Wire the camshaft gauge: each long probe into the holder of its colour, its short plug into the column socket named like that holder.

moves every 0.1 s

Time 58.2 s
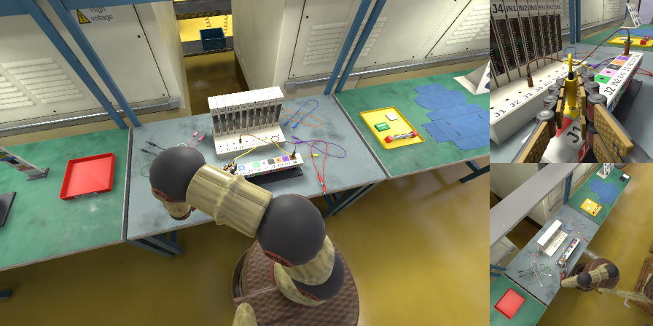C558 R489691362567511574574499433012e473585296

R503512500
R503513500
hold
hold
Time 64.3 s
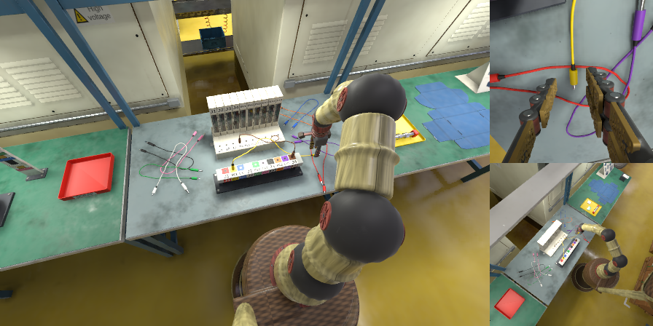C558 R593711398519598511493491599039e563565323

hold
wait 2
R498498498
hold
hold
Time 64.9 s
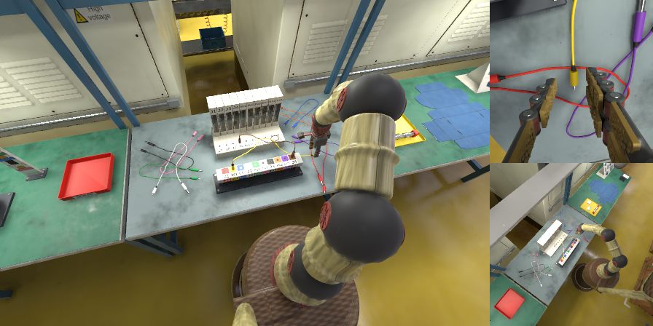C558 R593711398519598511493491599039e563565323

hold
R502504499500500500482
R503509499
R504512499
R504511501
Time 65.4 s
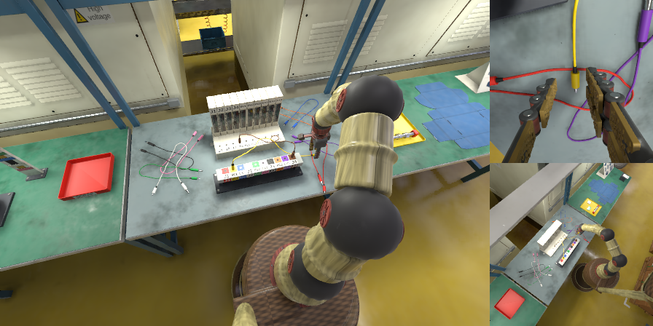C558 R594715398519598510493491599039e564568324

R504513501
R503515500
R503513500
R502511500
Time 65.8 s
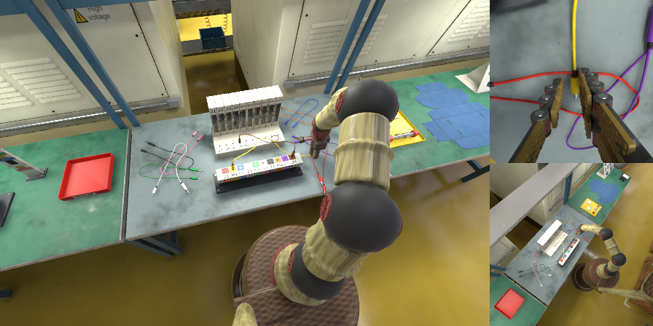C558 R596721398519598510493491599021e565572327

R501507500
R500504499
R499502498
hold
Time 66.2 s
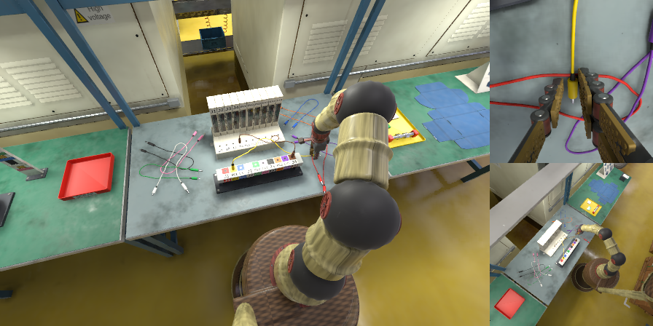C558 R596723399519598511493490599021e566574329

R499502498500499500486
hold
hold
hold
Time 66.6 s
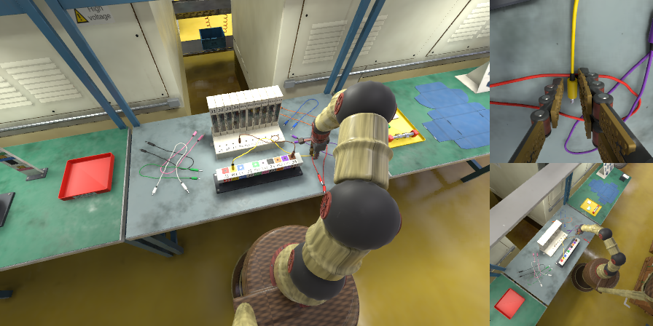C558 R596723400519597511493490599021e566574329

hold
hold
hold
hold
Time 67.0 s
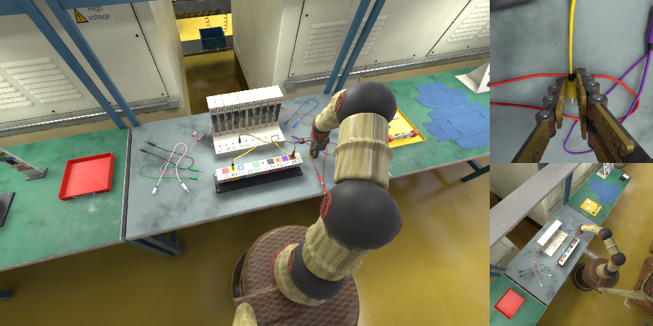C558 R596723400519597512493489599013e566573328

hold
hold
hold
hold
R499498496
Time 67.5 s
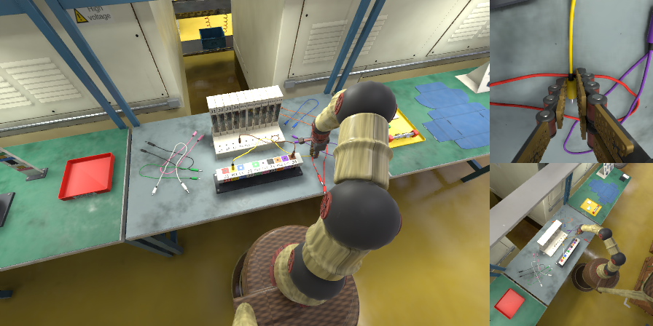C558 R596723400519597512493489599012e566573328

R499493496
R499484497
R499473499500501500500
R496462499500501503500
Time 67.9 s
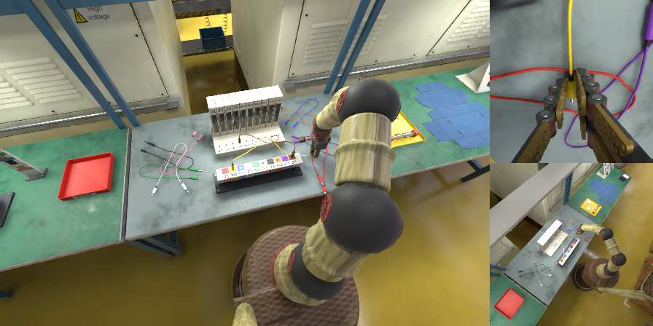C559 R596718399519597511493490599012e565570326

R493454499499502507500
R486445500498502511500
R479439501498502513500
R473436501498502514500
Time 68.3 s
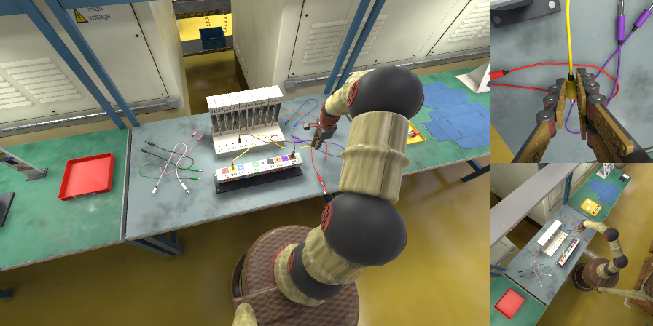C558 R591698399507599510497491600012e564558318

R469436501498502514500
R466438501498502514500
R464439502498501514500
R462440503498501514500
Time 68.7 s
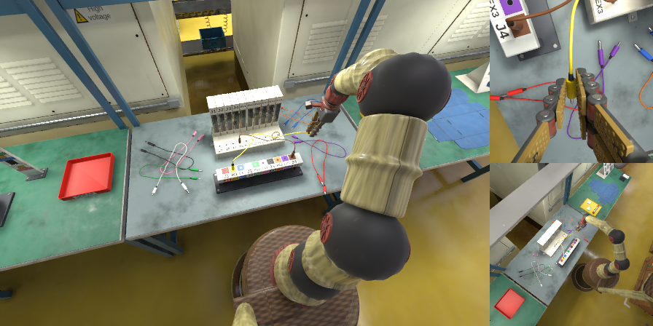C558 R578673400490599508501492600012e561548310

R461441503498501514500
R460442503498501514500
R460442503499501514500
R458442504499501514500
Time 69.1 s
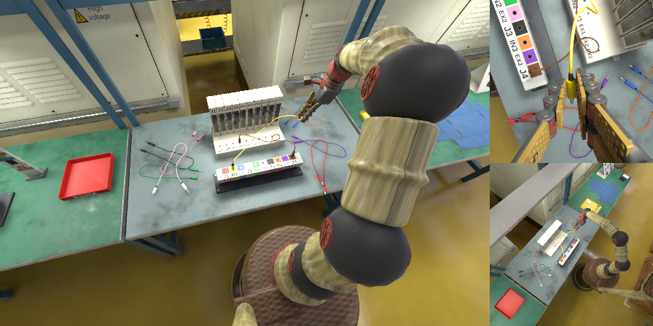C558 R565654401474596506503495600012e558542304

R458442504499502514500
R457444504499501514500
R456444504499501514500
R455445504499501515500
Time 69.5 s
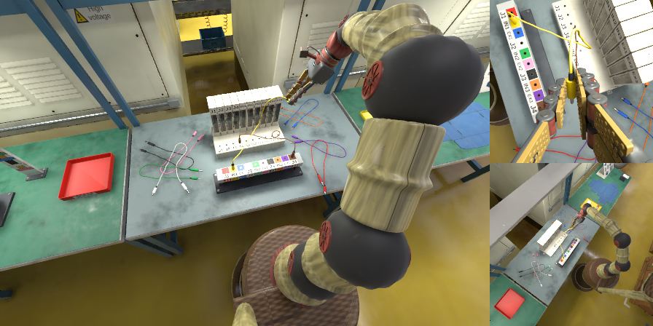C558 R546629404455589505506497600012e556538301

R454445506500501515500
R453447506500501516500
R452448506500501517500
R451449507500501518500
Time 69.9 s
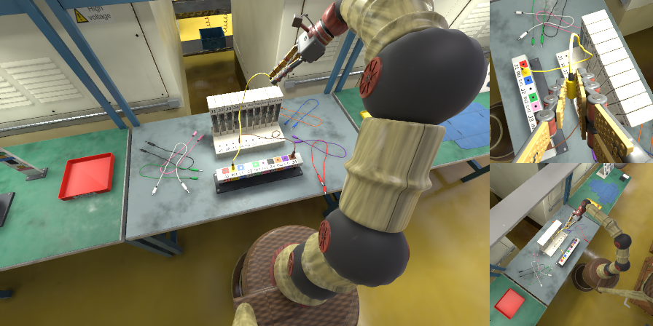C558 R530610406441580506508498600012e553536300

R449453509501501519500
R445463512501500522500
R444478514502499525500
R458511514502498525500
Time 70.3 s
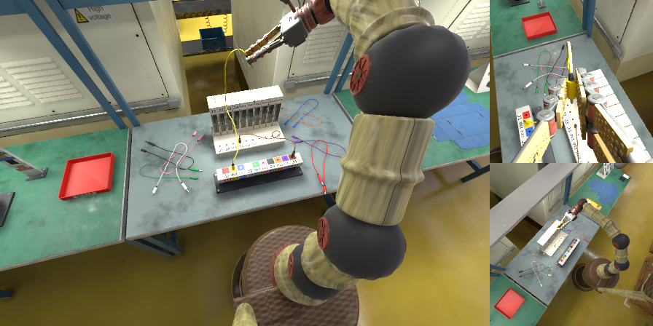C558 R509594410422562506508500600012e551537304

R476542512502498521500
R493563508501498516500
R502566504501498510500
R507566501501498507500
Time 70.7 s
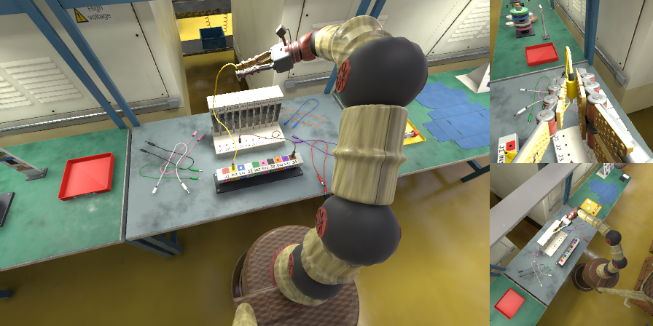C559 R500614415408538504505499600012e553547315

R508566499501498505500
R508566499501497504500
R508566500500497503500
R509566500500498503500
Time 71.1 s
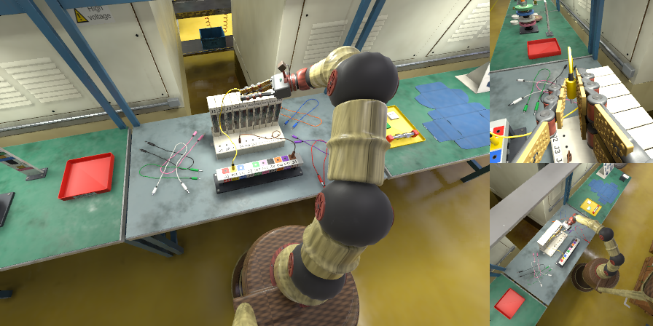C558 R503638415406533502501498600012e557560328

R509566499500498503500
R508566498501498503500
R507565498501498503500
R506565498500498503500
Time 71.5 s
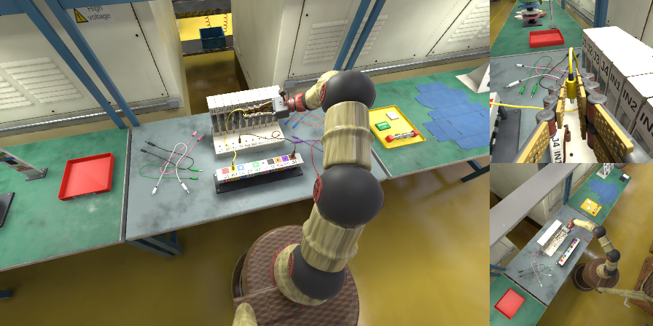C559 R507669415404527498497498600012e561578341

R505565498500498503500
R503561498500498503500
R502553498500498502500
R501539498500499502500
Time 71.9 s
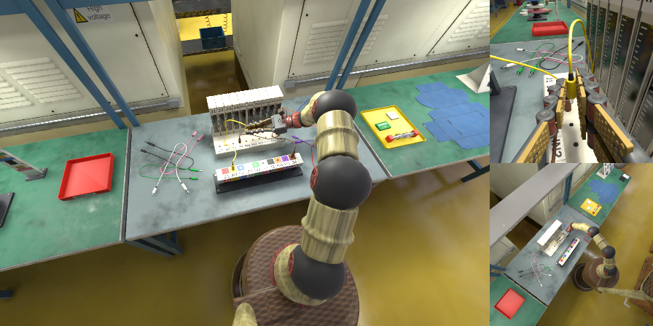C559 R509694415403523494493499600012e564599350

R500527498500499501500
R499513498
hold
hold
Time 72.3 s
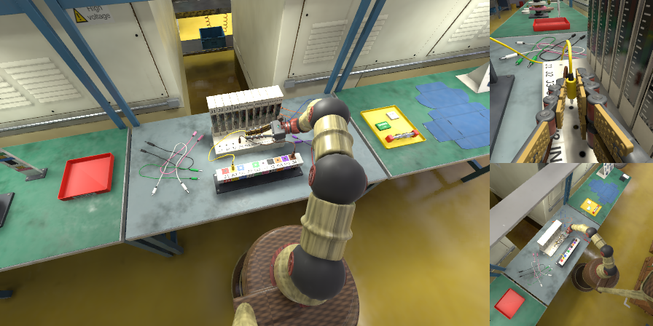C559 R509702415403522493493499600012e564605353

hold
R500499499
hold
hold
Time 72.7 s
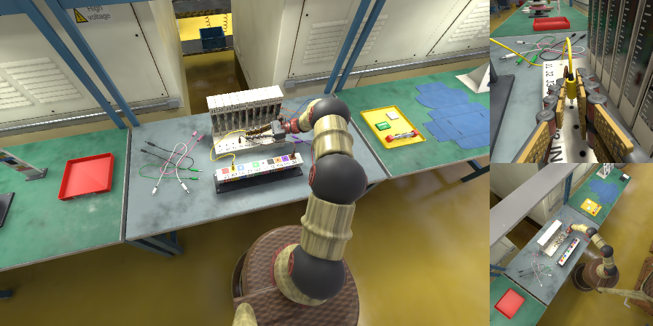C559 R509702415403522493493499600012e564606353

R500498499
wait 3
R500501498500500501500
R500504497
R499505497
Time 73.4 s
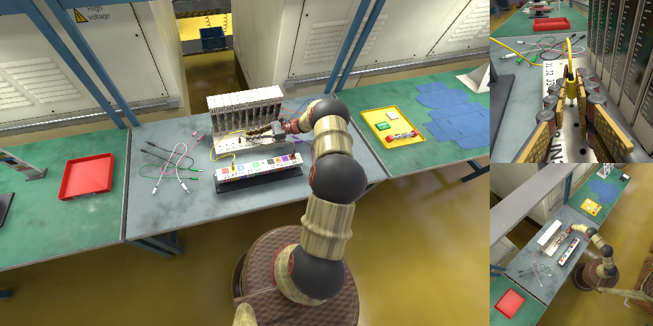C559 R509703415402521493493499600012e565607353

R498503498
R497501499500500500500
R497501499
R498502498
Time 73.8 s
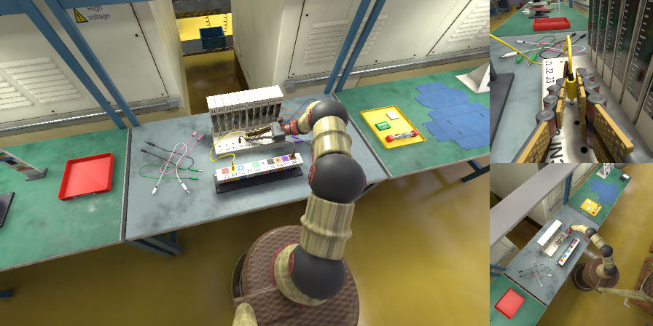C559 R509704414402521493493499600012e564608354

R499503498
hold
hold
hold
R499501499
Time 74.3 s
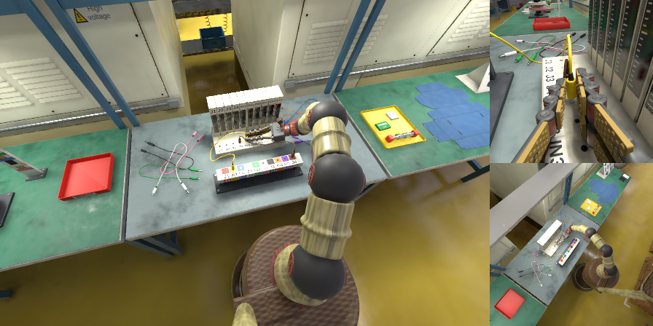C559 R508705414402520493493499600012e564609354

hold
R499501498
hold
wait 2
R499500499500500500510
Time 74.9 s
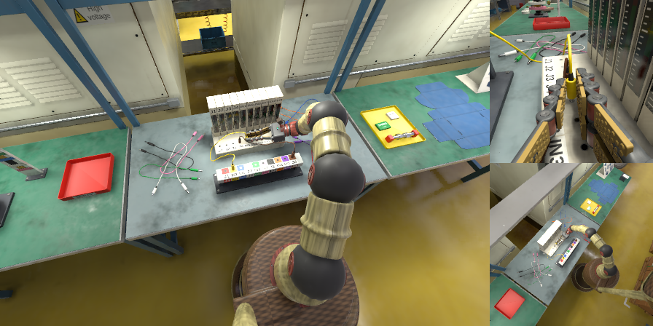C559 R509706415402520493493499600012e564609354

R499499499
hold
hold
hold
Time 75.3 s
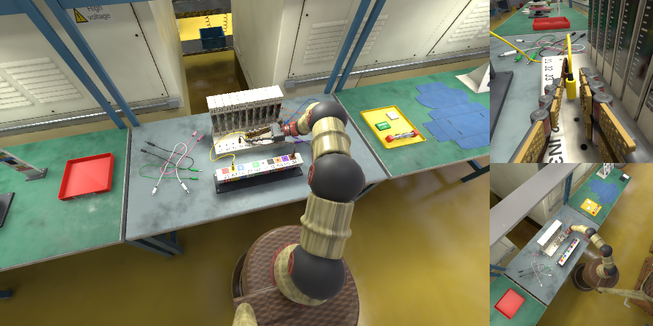C559 R508706414402520493493499600022e565610354

hold
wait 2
R499496498
R499491498
R499487499
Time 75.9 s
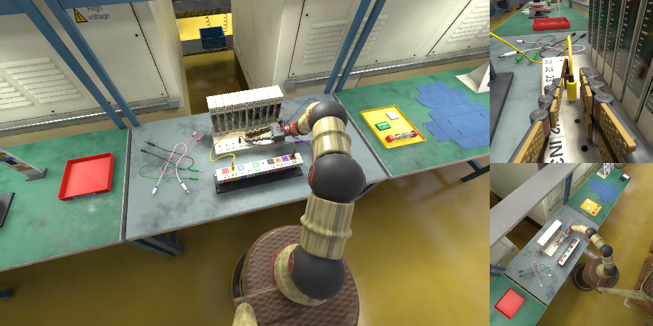C559 R508705414402520493493499600022e564608354

R497485500
R497488500
R497493499
hold
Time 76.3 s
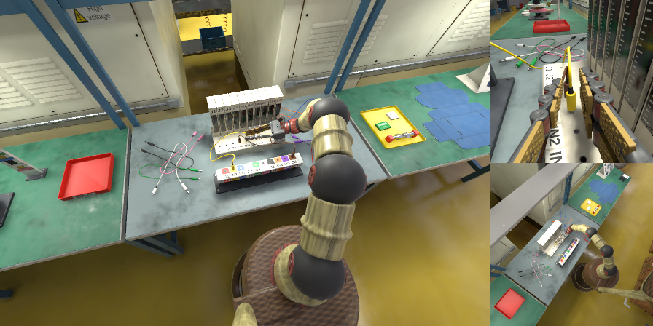C559 R508701415402521493493499600022e564605353

R499498499
R499498499500500500485
hold
hold
hold
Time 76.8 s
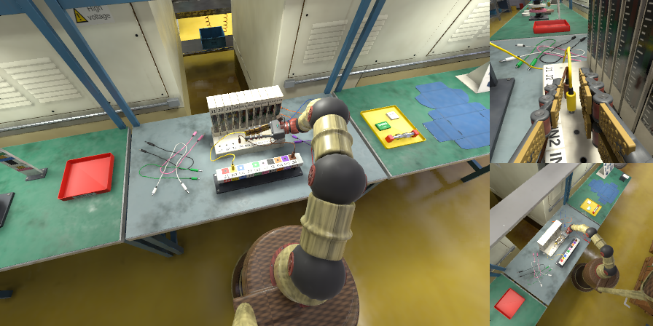C559 R508701415402520493493499600018e564605353

hold
hold
hold
hold
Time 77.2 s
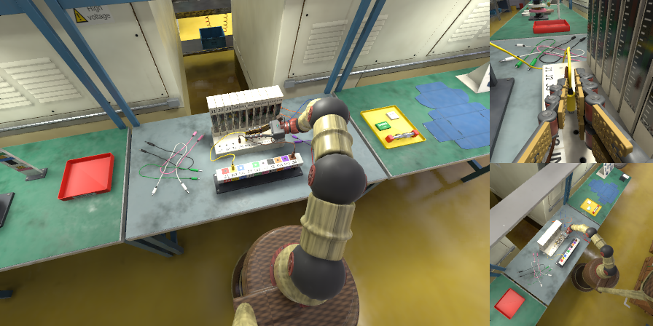C559 R508701415402520493493499600009e564605353

R500498498500500500497
hold
hold
hold
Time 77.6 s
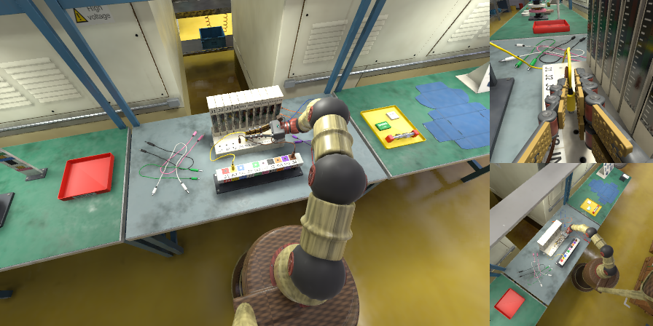C559 R508701414402520493493499600009e564605353

hold
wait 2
R499501498
R499505498
R499508498
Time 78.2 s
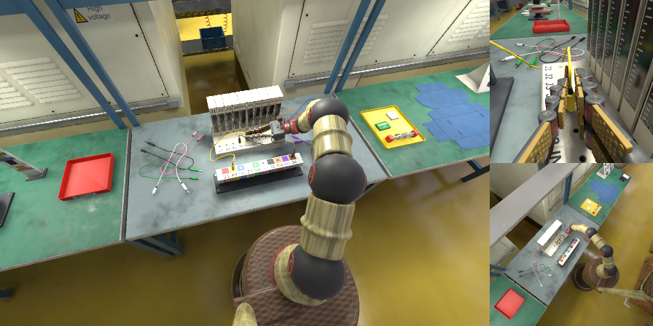C559 R508702415402520493493498600008e564606353

R499510498
R499511498
R499512497
hold
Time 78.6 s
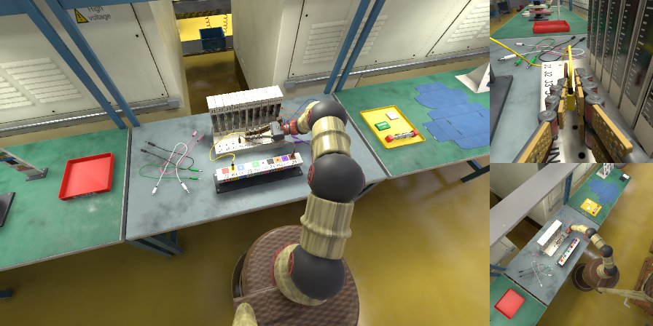C558 R508703416402519493493498600009e564609355

hold
hold
R499503498
R499499498
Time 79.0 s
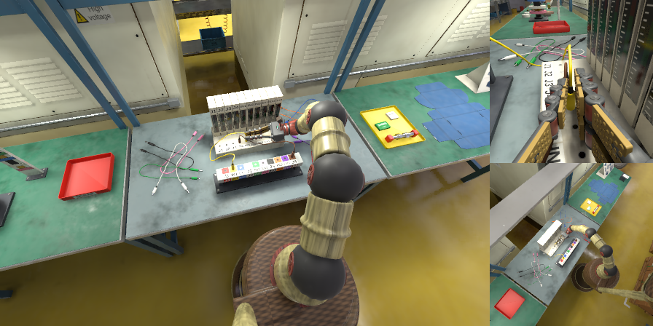C558 R508703416402519493493498600009e564609356

R499498497
hold
R500498497
hold
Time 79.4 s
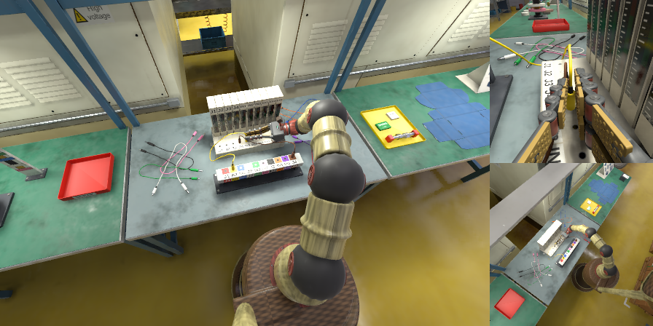C559 R508703415402520493493498600009e564608354

hold
R500498498500500499514
R500499498
hold
